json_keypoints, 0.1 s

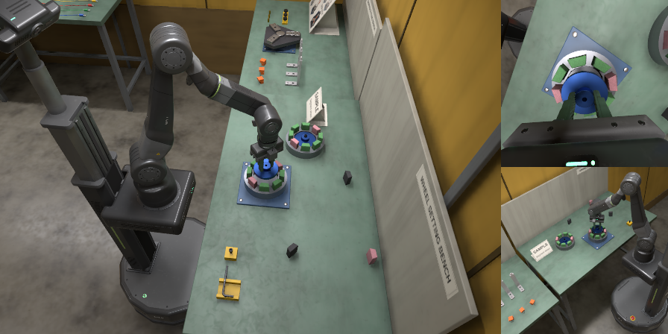R 460 102 981, 0 0 -100, 79 62 0, 33. Base. Camera 508 -704 1949, -8 63 -77, 99 13 0
{"arm": {"points": [460.1, 101.8, 1100.6, 439.6, 85.6, 980.5, 481.3, 118.3, 980.7]}, "base": [0.0, 0.0, 0.000]}

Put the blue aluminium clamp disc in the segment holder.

{"arm": {"points": [460.6, 102.1, 1093.2, 444.0, 88.9, 973.1, 478.0, 115.6, 973.3]}, "base": [-0.1, -0.1, 0.000]}
